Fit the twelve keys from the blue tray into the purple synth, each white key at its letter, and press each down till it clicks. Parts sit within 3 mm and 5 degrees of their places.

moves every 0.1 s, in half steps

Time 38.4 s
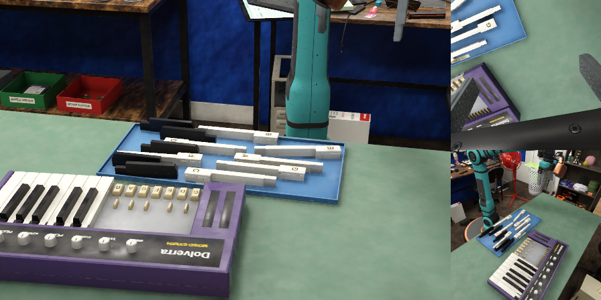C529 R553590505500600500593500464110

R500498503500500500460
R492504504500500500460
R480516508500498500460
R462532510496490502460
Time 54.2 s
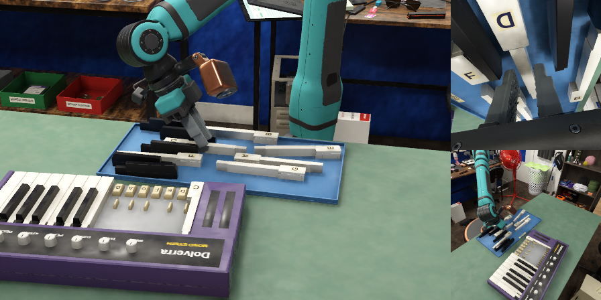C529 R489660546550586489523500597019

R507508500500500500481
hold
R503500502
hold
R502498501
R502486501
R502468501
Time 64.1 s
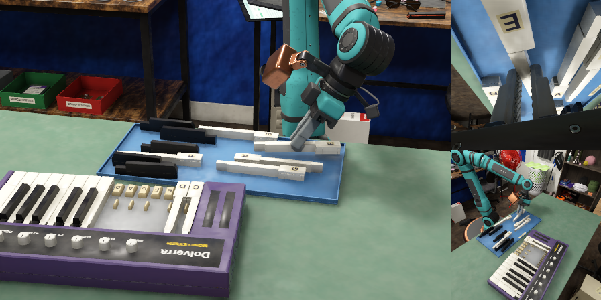C529 R533657541448585502498501400012

R453442460499482502500
R430448439499462502500
R409460420499442502500
R401466411497430500500
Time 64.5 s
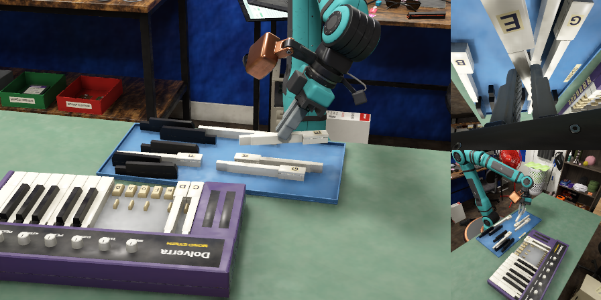C529 R525650534448585496510501400012

R397472406497424500500
R395476405496422502500
R397480404496422502500
R397484404496424502500
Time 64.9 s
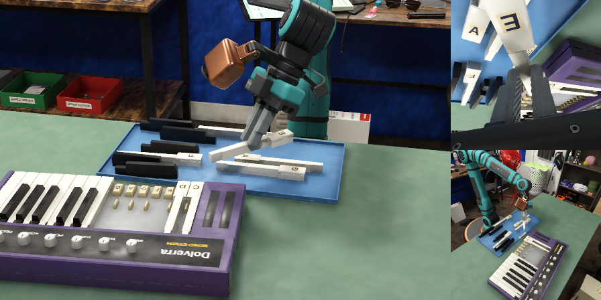C529 R507645517456586473554501416012

R398486405496424502500
R400488406496426502500
R402492410496426502500
R405494412496428502500
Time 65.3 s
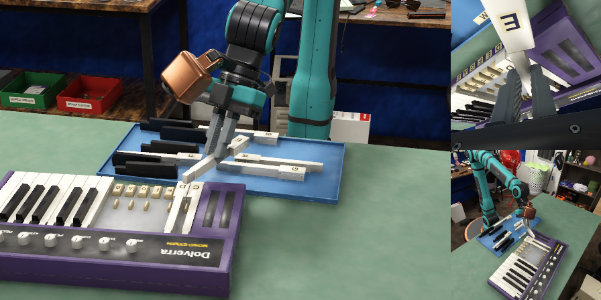C529 R491644502471586457583500445012

R410498416496430502500
R417502420497434500500
R426506431497448500500
R436510441497466500500
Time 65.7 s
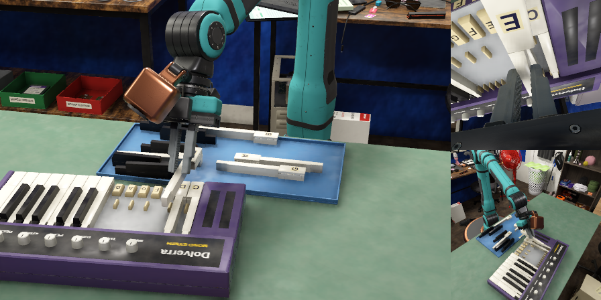C529 R477644488489585449598500479012

R452514454497482500500
R468516466
R480514479
hold
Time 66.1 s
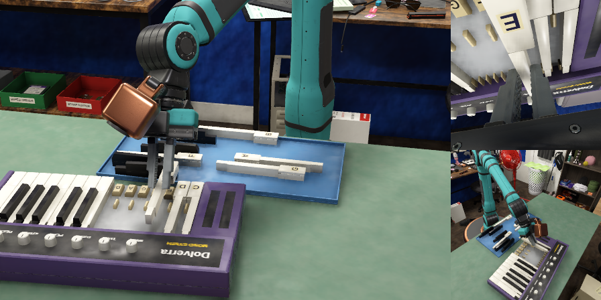C529 R471647482493585447599500487012

hold
hold
R502506501
R502516501
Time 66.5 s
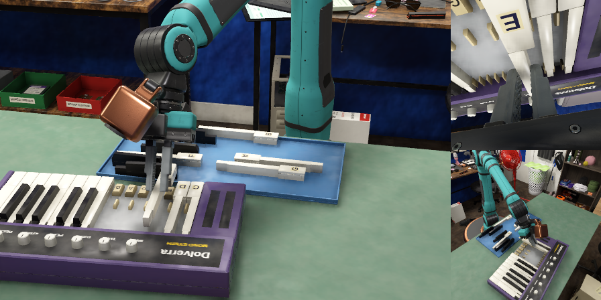C529 R470648481493585447599500487012

R502524501
R502526501
R503524500
R503520500
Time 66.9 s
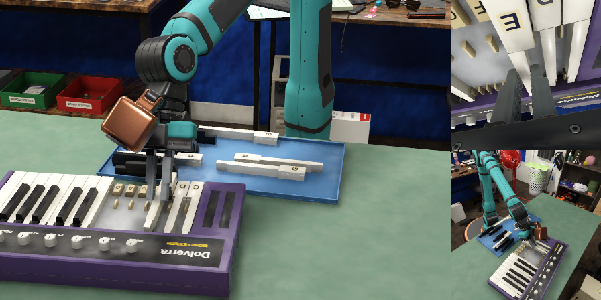C529 R470652481493585447599500487012

R503518500
R502518501
R502520501
R502522501
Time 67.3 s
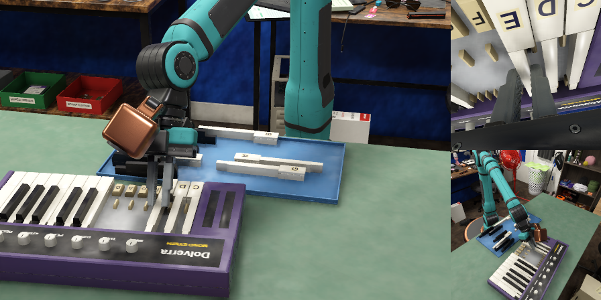C529 R470655481493584447599500487012

R502522501
R502522501
hold
R502512501
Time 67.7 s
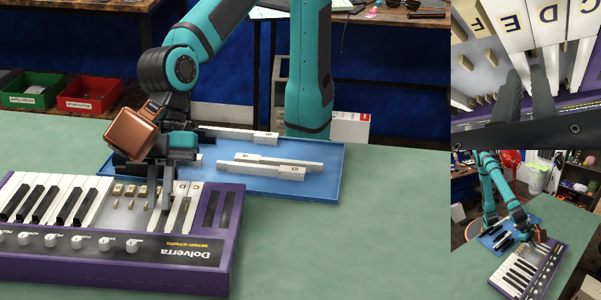C529 R470656481493584447599500487012

R502504501
R502498501503500500500
R502496501
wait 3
R502496501502500501510
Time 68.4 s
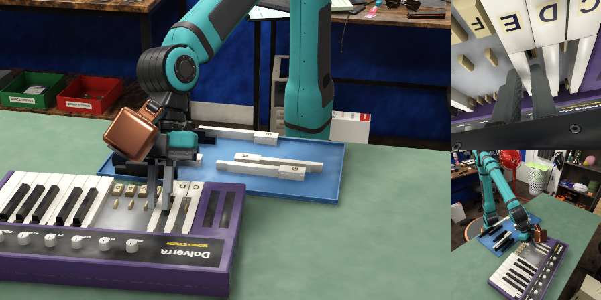C529 R470656481493585447599500487012

R502496501500500500506
hold
hold
R501488506
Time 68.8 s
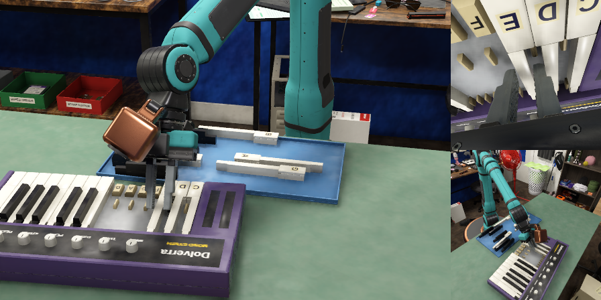C529 R470656481493585447599500487018

R500470510
R495462525500492500500
R482468546502480501500
R473482567502458501500
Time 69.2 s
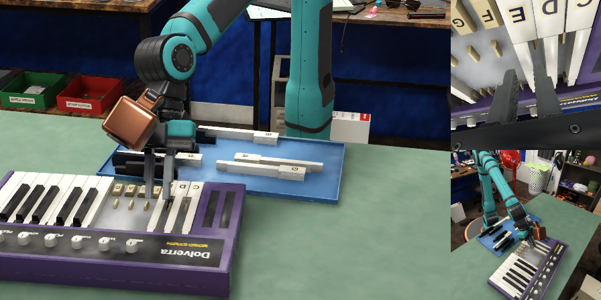C529 R469652484494585447600500490018

R468492578503438500500
R467494582503420500503
R466494584503412500500
R467496586501408498500
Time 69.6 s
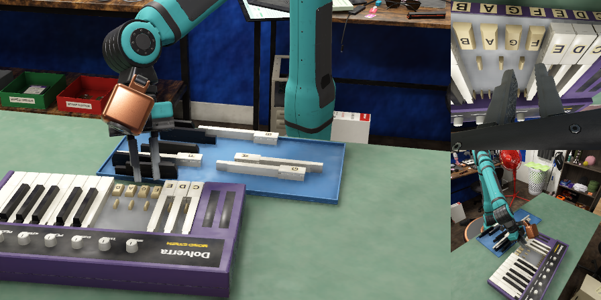C529 R464651496514586450596501528021

R466496591501408498500
R467498594503406500500
R467500594503406500500
R466500591503410500500
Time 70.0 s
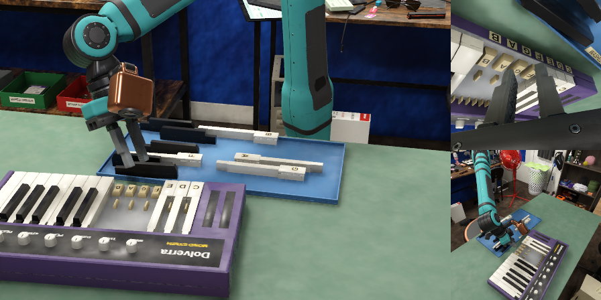C529 R458651511536586464569501572021

R467500586503414500500
R470502582503426500497
R472502575502440501500
R478506567503460500500
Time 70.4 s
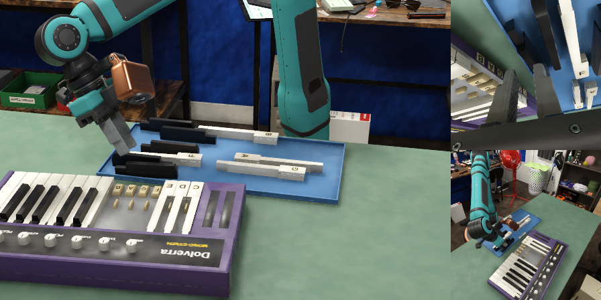C529 R453651524548586482532501595018

R482508553
R491510538
R497506522502498501500
hold
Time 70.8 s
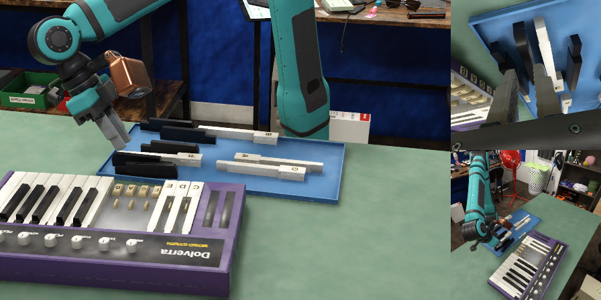C529 R450653531550586487524501597018

hold
hold
hold
R517502497502498501500
R533508494
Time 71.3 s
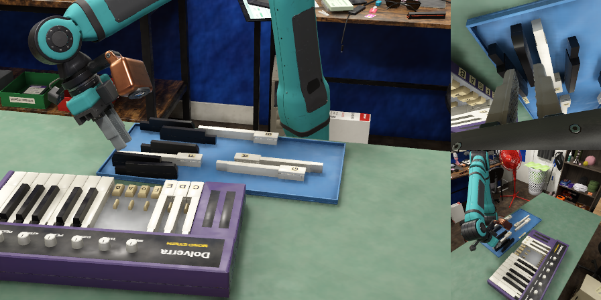C529 R450653532549586488523501597018

R551514489
R556516490502500501500
R546516490
R531516495
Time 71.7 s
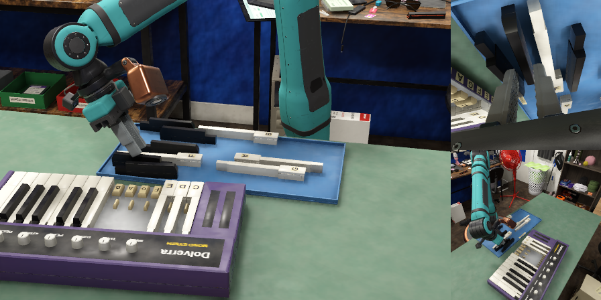C529 R457656530549587489523500597018

R517514497
R511512498
R508508499
R507504500500500500482
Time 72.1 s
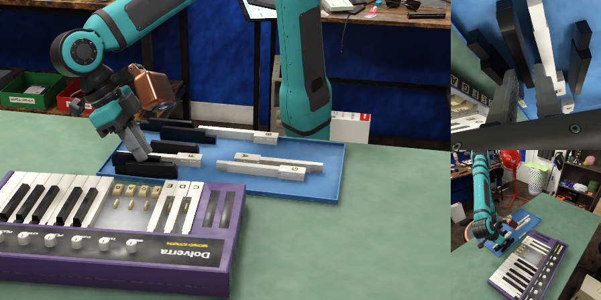C529 R460658529549587489523499597018

hold
hold
hold
R502496501
R502484501
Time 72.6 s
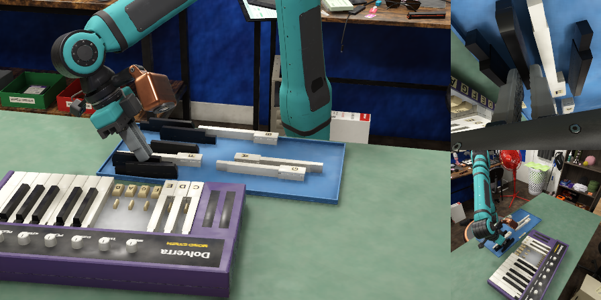C529 R460659529549587489523499597010

R503468500
R507448490
R513436478500504500500
R522438454500526500500
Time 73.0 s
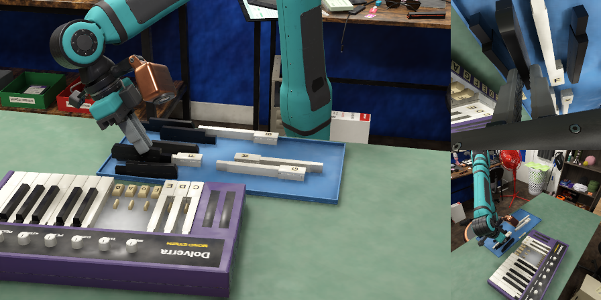C529 R461652528549587489523499597010

R529446430500550500500
R536458413497570500500
R539464403497582500500
R538472400497586500500
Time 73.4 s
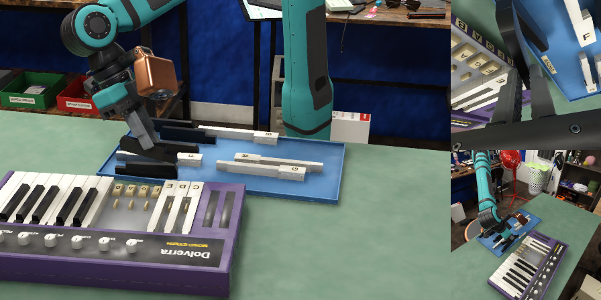C529 R466645515543587475552499585010

R538478397497588500500
R535482397497588500500
R535486397496590502500
R534488399496590502500
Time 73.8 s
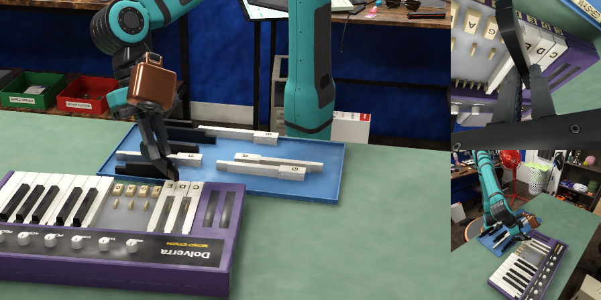C529 R471642499526587458586498551010

R534490402496588502500
R531494410496582502500
R528500417496574502500
R525504425496558502500
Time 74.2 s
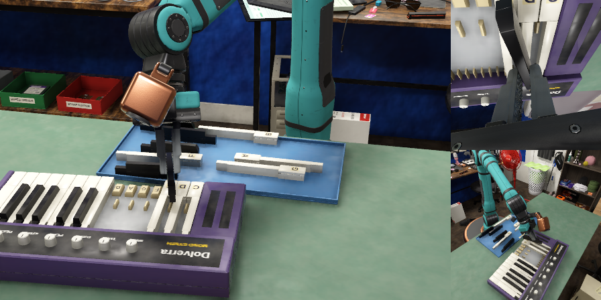C529 R476642484504587451600499506010

R524510434496542502500
R519516445497524500500
R515518461
R508514479
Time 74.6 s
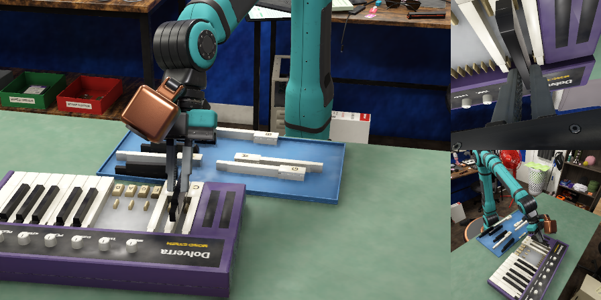C529 R479644474494586450599500487010

hold
hold
hold
R501506498499500502500
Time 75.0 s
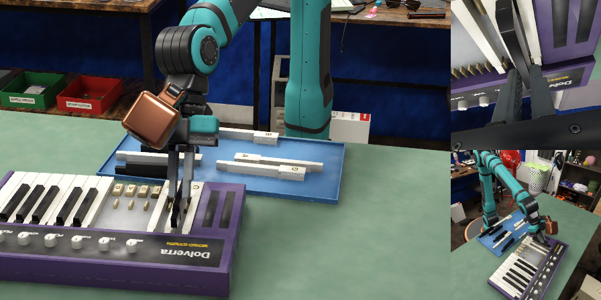C529 R480645472494586450599500487010

R501514498498500503500
R501520496
R501522498
R500522500
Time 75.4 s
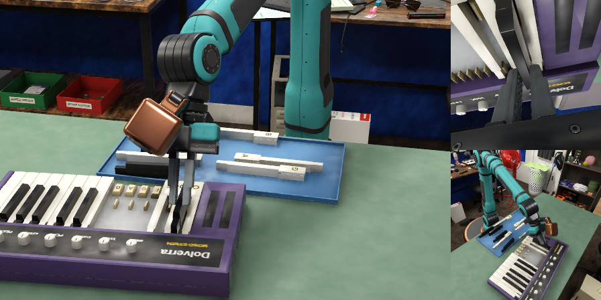C529 R480648472492586449599501487010

R502522501
R500522503
R502522501
R500522503
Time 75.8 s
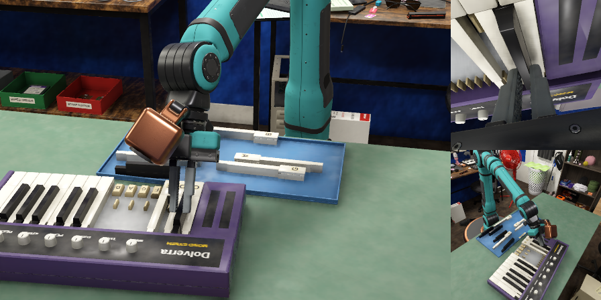C529 R480652472492586449599501487010

R500522500
R501522498
R500522497
R501522498502500501500
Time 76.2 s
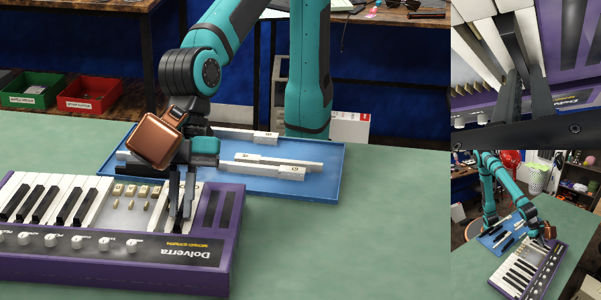C529 R480654472492585448599501487011

R502512501
R502504501503500500500
R500496500506500499500
hold
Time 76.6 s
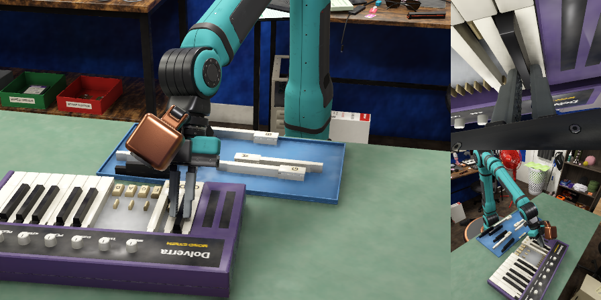C529 R480654472492586450599501487011

hold
hold
hold
R502494501499500502510
R502494501499500502505
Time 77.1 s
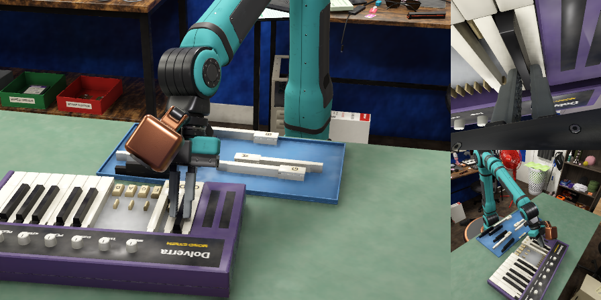C529 R480654472492587450599501487018

hold
R500496503
R500490507
R501480520
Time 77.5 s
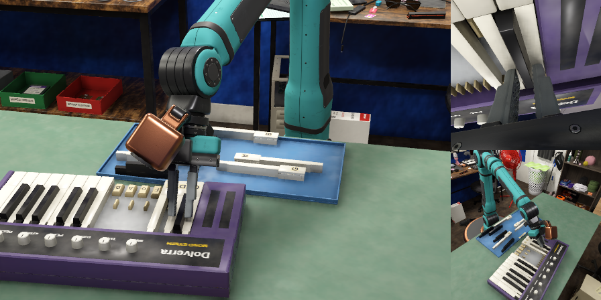C529 R480654472492586450599502487016

R499470536498510499500
R499468553498528499500
R498472567498548499500
R494478579497564500500
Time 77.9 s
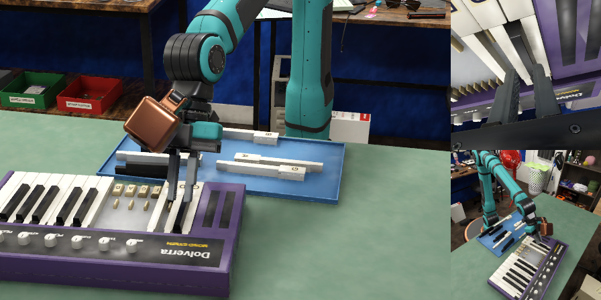C529 R479650477488586450598501479016

R492484589499576502506
R490488595499582502500
R490490598499586502500
R492494599499586502500
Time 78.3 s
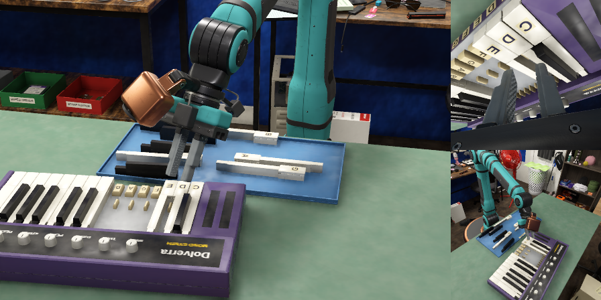C529 R478648493467586460578500437022

R491496601498586503500
R490500602498586503500
R490502602500586503500
R490504602500586503500
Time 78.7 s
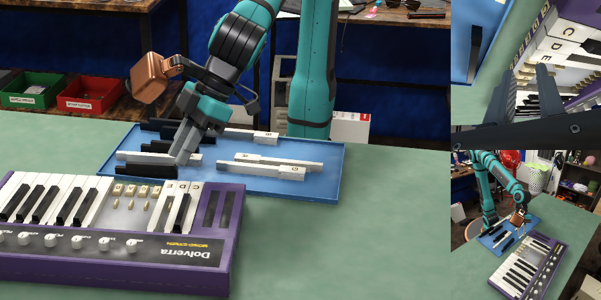C529 R476648507453585476545499411022

R492508599500584503500
R492510592500578503500
R491510584502566501500
R491514576502548501500
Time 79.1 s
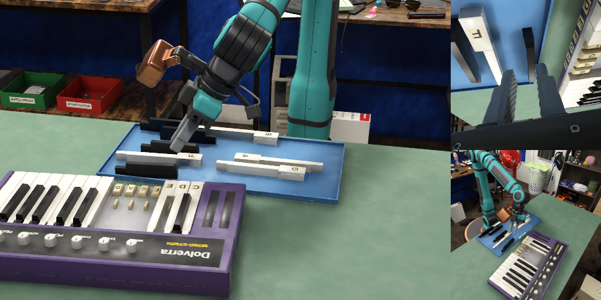C529 R474649524446584501497499400022

R489516565503532500500
R487520550
R487516532
R490510518502502501500
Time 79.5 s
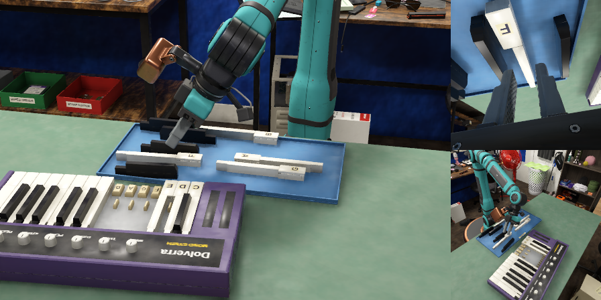C529 R473652533447584508483499401022

R497504508
hold
hold
hold
R491502503
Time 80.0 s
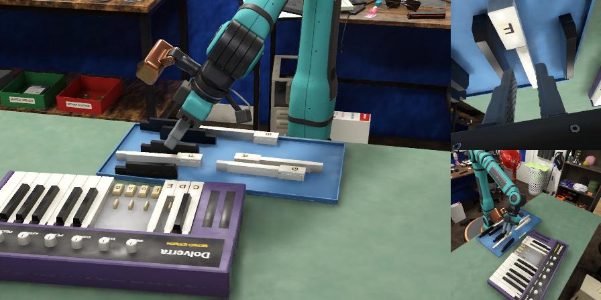C529 R472653534446584509483500401022

R479506505
R468512507
R465516508
R471520507
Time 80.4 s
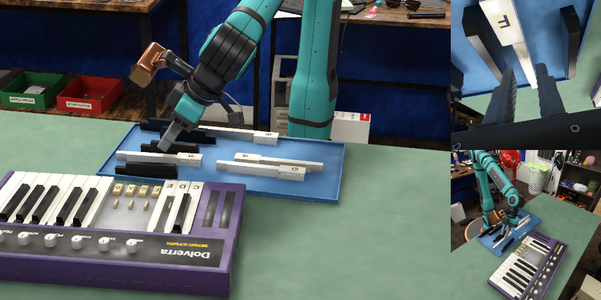C529 R468655534446584509483500401022

R477524506500500500500
R482524505
R488520504
R492514504
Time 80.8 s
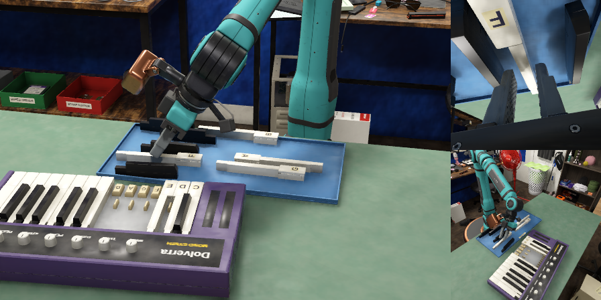C529 R464659535447584509483500401022

R495508504500500500478
hold
hold
hold
R500498500
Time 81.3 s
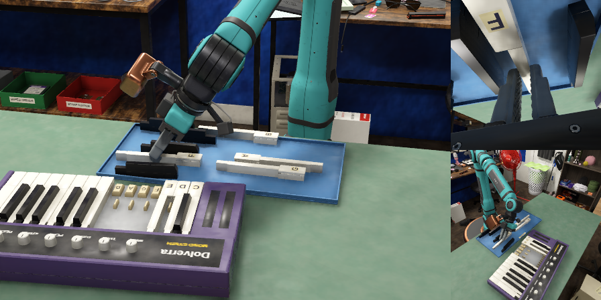C529 R463660535447584509483500401011

R501486498
R502470494500498500500
R501454484500486500500
R500444468500472500500
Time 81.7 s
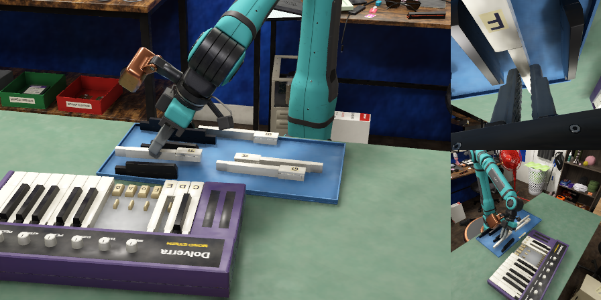C529 R464657534447584509484500401011

R500444451500452500500
R500448437500434500500
R502454423497422500500
R502460416497416500500
